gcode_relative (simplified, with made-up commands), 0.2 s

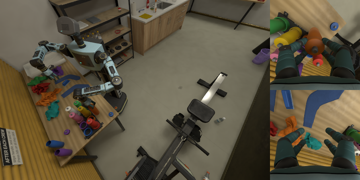R 330 -328 1103, 0 0 -100, 0 100 0, 53, tips 19 -35 131, 19 35 131, -19 34 131, -19 -34 131. L 453 208 1041, 0 1 -100, -21 98 1, 34, tips 19 24 130, 19 -26 130, -19 -26 130, -19 25 130. Base. Camera 649 779 1869, -51 -24 -83, -36 93 -5

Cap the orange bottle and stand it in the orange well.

T1 G91 G1 X0.7 Y-0.3 Z-0.3 A0.0 B0.0 C0.0 S53.3
T2 G91 G1 X36.3 Y-14.2 Z13.9 A0.0 B0.2 C5.9 S18.4
T2 M100 (thumb) 0.0 -4.4 -2.9
T2 M100 (index) 0.0 5.8 -4.9
T2 M100 (middle) 0.0 5.7 -5.9
T2 M100 (ring) 0.0 -5.4 -4.9
